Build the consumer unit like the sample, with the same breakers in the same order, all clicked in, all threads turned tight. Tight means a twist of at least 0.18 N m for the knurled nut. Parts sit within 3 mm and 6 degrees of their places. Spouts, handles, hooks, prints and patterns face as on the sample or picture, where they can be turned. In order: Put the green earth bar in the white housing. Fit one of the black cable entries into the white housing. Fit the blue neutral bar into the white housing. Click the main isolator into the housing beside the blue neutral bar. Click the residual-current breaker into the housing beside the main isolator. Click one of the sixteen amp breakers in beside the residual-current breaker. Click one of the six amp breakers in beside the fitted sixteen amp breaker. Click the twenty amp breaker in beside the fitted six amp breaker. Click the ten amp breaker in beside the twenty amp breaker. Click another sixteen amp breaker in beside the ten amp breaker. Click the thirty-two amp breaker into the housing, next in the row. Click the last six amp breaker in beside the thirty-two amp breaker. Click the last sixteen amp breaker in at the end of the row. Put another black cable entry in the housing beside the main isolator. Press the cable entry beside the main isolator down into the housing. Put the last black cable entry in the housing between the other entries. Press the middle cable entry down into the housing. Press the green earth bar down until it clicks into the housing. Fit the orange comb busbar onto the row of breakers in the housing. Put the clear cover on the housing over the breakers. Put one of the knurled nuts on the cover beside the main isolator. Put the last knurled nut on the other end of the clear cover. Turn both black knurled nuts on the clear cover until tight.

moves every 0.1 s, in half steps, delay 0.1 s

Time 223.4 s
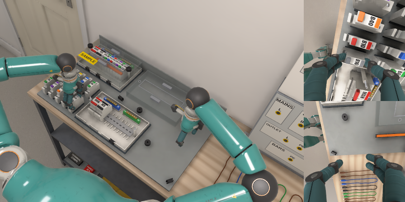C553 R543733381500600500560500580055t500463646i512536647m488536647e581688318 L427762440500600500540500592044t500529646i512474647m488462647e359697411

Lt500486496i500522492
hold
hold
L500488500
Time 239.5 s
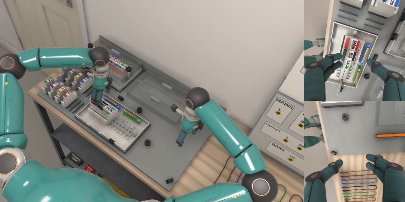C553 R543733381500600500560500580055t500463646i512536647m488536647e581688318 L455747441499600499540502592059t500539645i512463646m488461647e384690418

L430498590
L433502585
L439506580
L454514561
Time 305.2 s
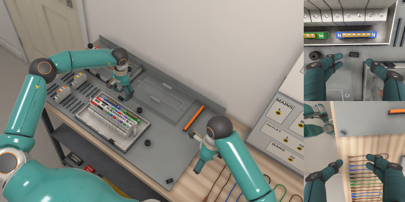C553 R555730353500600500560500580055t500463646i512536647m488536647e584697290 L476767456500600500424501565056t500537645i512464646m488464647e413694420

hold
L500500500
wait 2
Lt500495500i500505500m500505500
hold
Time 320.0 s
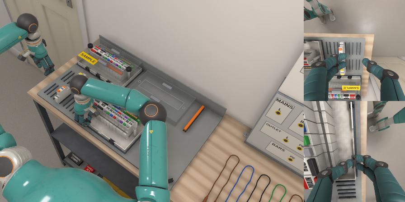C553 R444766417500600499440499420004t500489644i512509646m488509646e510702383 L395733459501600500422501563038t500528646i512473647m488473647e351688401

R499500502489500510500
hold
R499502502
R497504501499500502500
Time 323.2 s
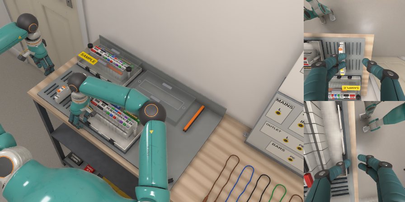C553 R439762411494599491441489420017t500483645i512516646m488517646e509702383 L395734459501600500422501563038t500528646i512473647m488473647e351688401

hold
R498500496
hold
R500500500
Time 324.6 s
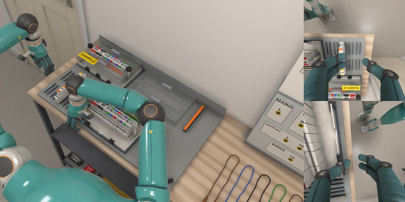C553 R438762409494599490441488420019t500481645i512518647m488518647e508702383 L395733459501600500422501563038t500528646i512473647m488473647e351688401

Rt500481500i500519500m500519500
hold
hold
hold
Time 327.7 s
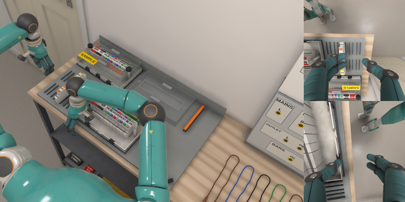C553 R438764409494599491441489420060t500461646i512537647m488538647e509703383 L395733459501600500422501563038t500528646i512473647m488473647e351688401

hold
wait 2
R503488499
R509474501
R527458506501500498500
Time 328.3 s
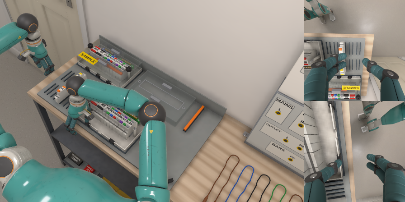C553 R439761409494599491441489420060t500461646i512537647m488538647e509702383 L395733459501600500422501563038t500528646i512473647m488473647e351688401

R550448511
R578450515501500498500e562470485
R601458517501500498500e577472481
R611466519504500498500
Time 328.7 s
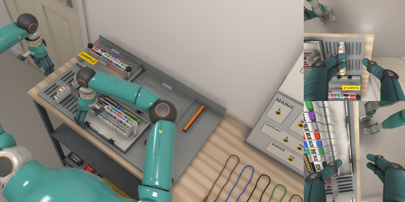C553 R455751412495600492440490420060t500461646i512537647m488538647e522696380 L395734459501600500422501563038t500528646i512473647m488473647e351688401

R613474521
R616478520502500497500
R616478520502500497500e574492467
R615480522502500497500e565490466
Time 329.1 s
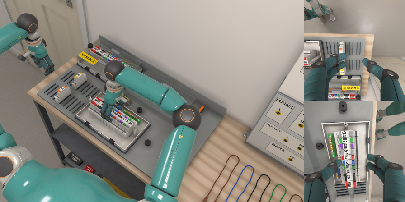C553 R480745417496600494440493420060t500461646i512537647m488538647e540694374 L395733459501600500422501563038t500528646i512473647m488473647e351688401

R616480520503500495500
R615480522505500496500
R616480523
R616480523502500497500e543498466
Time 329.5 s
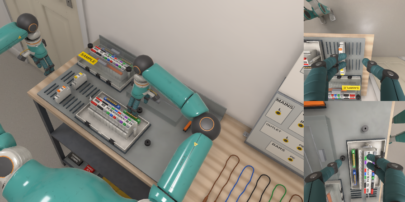C553 R506741421498600497440496420060t500461646i512537647m488538647e553695366 L395733459501600500422501563038t500528646i512473647m488473647e351688401

R613480521503500495500e535492468
R601480517 L500500500
R586486515
R559492512
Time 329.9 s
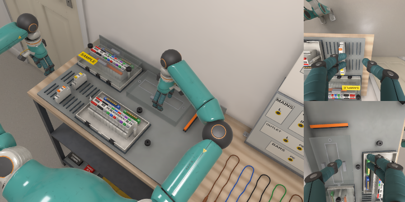C553 R529737425499600498440498420060t500461646i512537647m488538647e560694360 L395733459501600500422501563038t500528646i512473647m488473647e351688401

R533494507
R515496503
hold
R500500500
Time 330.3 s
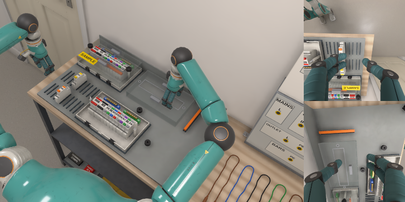C553 R534736426500600498440498420060t500461646i512537647m488538647e560694360 L395733459501600500422501563038t500528646i512473647m488473647e351688401

hold
B499500499
B493499489
B484498472
B476497457
B473496453
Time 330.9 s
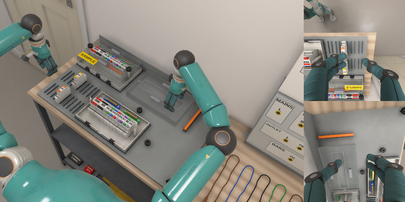C553 R537737420500600498437498422060t500461646i512537647m488538647e562694352 L400734459501600499425501566038t500528646i512473647m488473647e354688401

B477496461
B487498478
R498504506500500500500
R500504507
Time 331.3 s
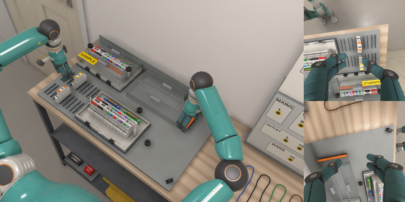C553 R548736398499600499428499430060t500461646i512537647m488538647e565694329 L416733452500600500433500574038t500528646i512473647m488473647e364688402

hold
hold
hold
hold
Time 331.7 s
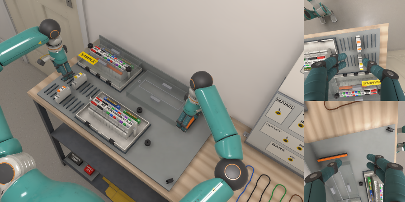C553 R548736399499600499429499430060t500461646i512537647m488538647e565694329 L416733453501600500433501574038t500528646i512473647m488473647e363688402

hold
hold
R499500497t500501500i500499500m500499500
R497506491500502500500t500510500i500491500m500491500 L492500502500504500500
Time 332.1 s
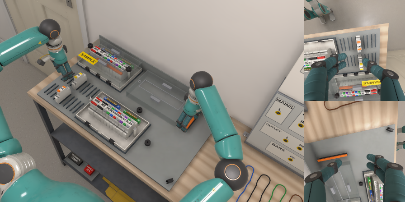C553 R548736399500600499429499430060t500461646i512537647m488538647e565694329 L416734453501600500433501574038t500528646i512473647m488473647e363688402

R492512478500508500500t500512500i500488500m500488500 L485500505500512500500
R487518465500522500500t500512500i500488500m500488500 L480500506500526500500
R484522459500538500500t500512497i500490498m500490498 L477500506500540500500
R483526453500554500500t500503500i500497500m500497500 L473500509500554500500
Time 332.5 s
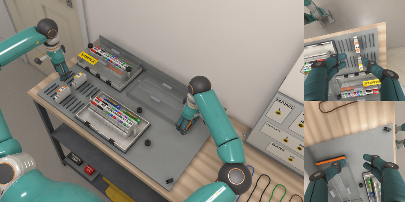C553 R546739393500600499421499439036t500473646i512526647m488526647e569695324 L412734454501600500444501583038t500528646i512473647m488473647e361689401

R482528450499568502500m500499500e522496459 L469500511500564500500
R480528449499574502500t500498501 L467502510500570500500
R480526449500576500500 L467500510500572500500
R482526450500578500500 L467500510500572500500e488502492
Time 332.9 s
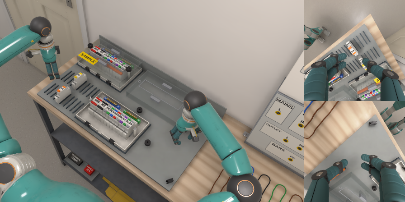C553 R542745383500600499401500486032t500475646i512524647m488524647e574695315 L405734456501600499490501599038t500528646i512473647m488473647e359691400

R482528450499578502500 L467500510502568501500
R480528449499578502500 L470500509502560501500
R480528449499578502500e510494466 L473502509500548500500
R482526450500578500500e507490467 L477500506500530500500
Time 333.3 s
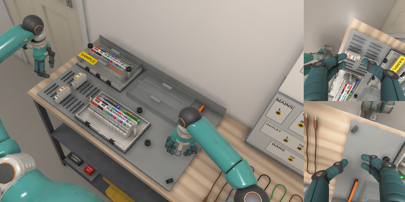C553 R537752371500600500410500544032t500475646i512524647m488524647e576694307 L398734458501600500537500593038t500528646i512473647m488473647e356692399

R482526450500578500500 L480500506500514500500
R481530452499574502500
R483534453499566502500
R485538457500548500500 L500500500
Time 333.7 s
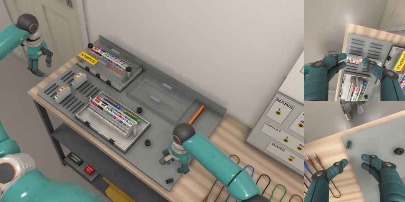C553 R533758361500600500448500585032t500475646i512524647m488524647e578695301 L395734459501600499547500588038t500528646i512473647m488473647e355693399

R486540462500530500500
R492536478499514502500
R497530493499504502500
R500516500
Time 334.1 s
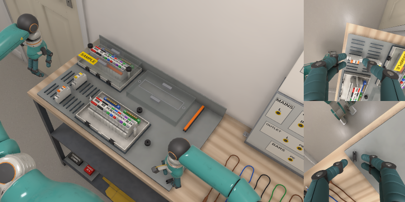C553 R531766354500600500466500594032t500475646i512524647m488524647e580697299 L395734459501600500546500589038t500528646i512473647m488473647e355693399

hold
R500500500
hold
hold
R499504502t500506500i500494500m500495500
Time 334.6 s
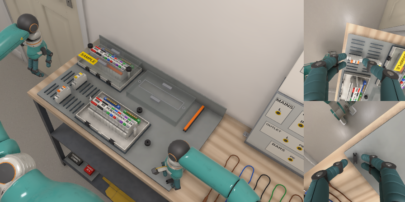C553 R531768354499600500465500594032t500475646i512524647m488524647e580698299 L395734459501600500546500589038t500528646i512473647m488473647e355693399

R498510503e500498504
R498516503t500506500i500494500m500495500e497498508
R499520502t500506500i500494500m500495500
R500518500t500506500i500494500m500495500
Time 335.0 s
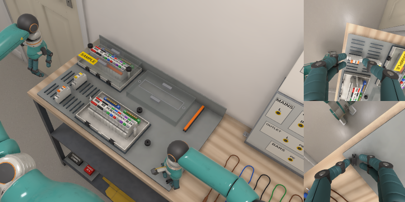C553 R531771355500600500465500594018t500482646i512518647m488518647e580698300 L395734459501600499546500589038t500528646i512473647m488473647e355693399

R501512498t500506500i500494500m500495500
R500506500t500506500i500494500m500495500
Rt500506500i500494500m500495500
Rt500502499i500498499m500499500
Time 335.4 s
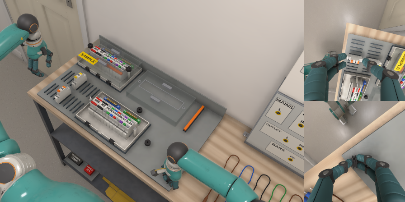C553 R531772355500600500465500594008t500488646i512512648m488513647e580699301 L395734459501600500546500589038t500528646i512473647m488473647e355693399

R500498500t500517491i500486493m500488494
R500490500t500531479i500475486m500476487
R498480503t500539470i500467480m500468481
R481474514501494498500
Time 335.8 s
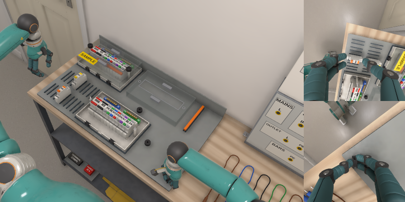C553 R530770355500600500465500594004t500491644i512511647m488512646e580698301 L395734459501600500546500589038t500528646i512473647m488473647e355693399

R461474527500486500500t500537472i500467480
R443478540500472500500
R434484548500456500500t500536473
R430490550500440500500e456492586
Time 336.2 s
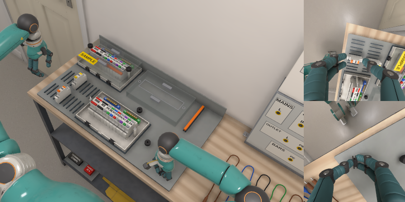C553 R519765363500600500446500584004t500491644i512511647m488512646e574696314 L395734459501600500546500589038t500528646i512473647m488473647e355693399

R429494552500430500500e454496582
R429492552500426500500e452504578
R429492552500424500500e447506575
R429492552502424501500e444504569
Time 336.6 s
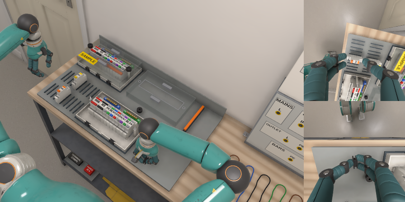C553 R503764374500600499410501543004t500491644i512511647m488512646e563696332 L395734459501600500546500589038t500528646i512473647m488473647e355693399

R427492550502426501500
R429494552500426500500
R429494552500424500500
R429494552502424501500
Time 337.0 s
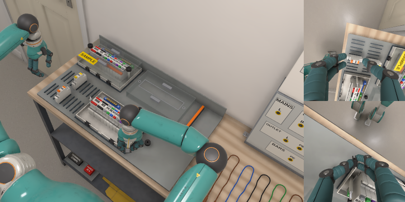C553 R487762386500600499401500487004t500491644i512511647m488512646e549699346 L395734459501600500546500589038t500528646i512473647m488473647e355693399

R429492552502426501500e430508545
R429492552500426500500e422506543 L500500500
R427494550500428500500e420510539
R428498549502440501500
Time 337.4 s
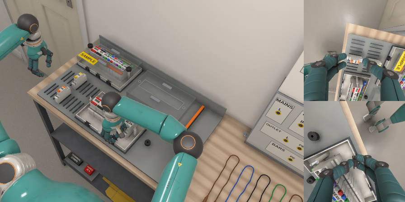C553 R471760397500600498423499436004t500491644i512511647m488512646e532701356 L395734459501600500546500589038t500528646i512473647m488473647e355692399

R434500548502456501500
R446510539502474501500
R460518529502486501500
R479522515
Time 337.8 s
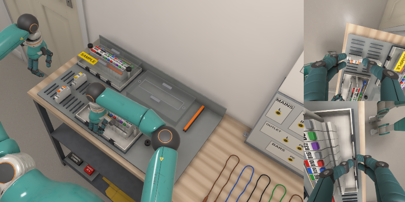C553 R459762406500600498440498420004t500491644i512511647m488512646e517705361 L395734459501600499546500589038t500528646i512473647m488473647e355692399

R495522504
R500516500
hold
R500502500
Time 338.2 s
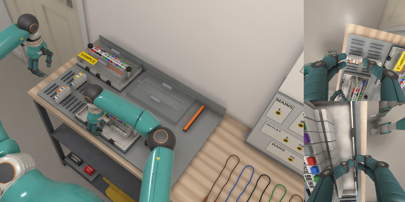C553 R458766407500600499440499420004t500491644i512511647m488512646e516707361 L395734459501600500546500589038t500528646i512473647m488473647e355692399

hold
hold
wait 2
R503500502496506502500
R506500502493510503500
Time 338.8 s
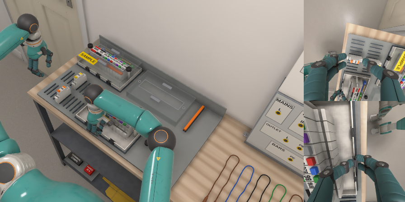C553 R458766407500600498440498420004t500491644i512511647m488512646e517707361 L395734459501600500546500589038t500528646i512473647m488473647e355692399

R502502501t500536474i500466479m500468481
R499502502
R499504502
R500506500
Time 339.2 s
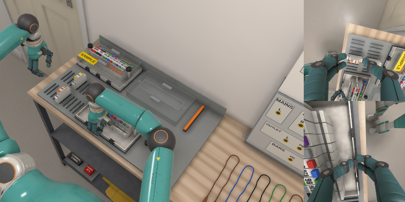C553 R459766407498600496437496423004t500491644i512511647m488512646e516708362 L395734459501600500546500589038t500528646i512473647m488473647e355692399

hold
hold
R500500500
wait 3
R499502502
R499506502
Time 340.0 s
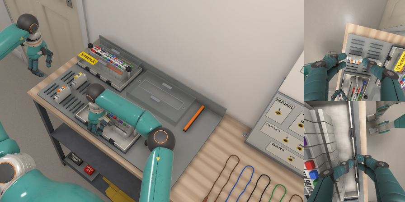C553 R459767407498600496437496423004t500491644i512511647m488512646e516708362 L395734459501600500546500589038t500528646i512473647m488473647e355692399

R500510500e500498500
R500514500
R502514501500502500500
R502514501
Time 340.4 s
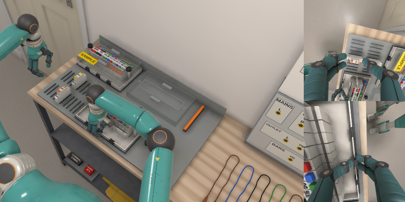C553 R458769407498600496436496423004t500491644i512511646m488512646e516709362 L395734459501600500546500589038t500528646i512473647m488473647e356693399

R502516501
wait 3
R502504501t500520489i500481491m500482492
Rt500501500i500499500m500499500
R502502501t500499500i500501500m500501500
Rt500498500i500502500m500502500
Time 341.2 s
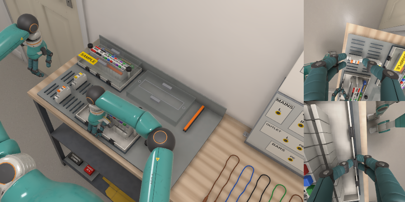C553 R458770407498600496436496423008t500489645i512513647m488514647e517709362 L395734459501600500546500589038t500528646i512473647m488473647e355693399

R502494501t500497500i500503500m500503500
R500480500t500496500i500503500m500503500
R496466495498498503500
R489462488495496504500t500497500i500502500m500501500
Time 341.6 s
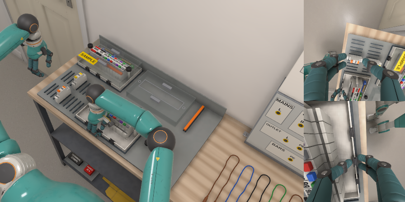C553 R458766407497600495437495423014t500485645i512516647m488517646e517708361 L395734459501600500546500589038t500528646i512473647m488473647e356693399

R479474474494494506500t500497500
R471492464494494506500
R476502468495496504500e497498501
R481506478496498502500e497496501
